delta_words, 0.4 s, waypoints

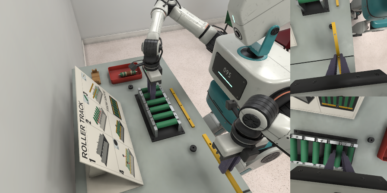R 15 639 666, 0 100 0, -29 0 96, 24. L 234 573 270, 1 100 0, 96 -1 28, 12. Base. Camera 1495, -2 70 72, 100 3 0

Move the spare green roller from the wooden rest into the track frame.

R down 3 tipaway 0 open 15 L right 0 close 12 B500500500
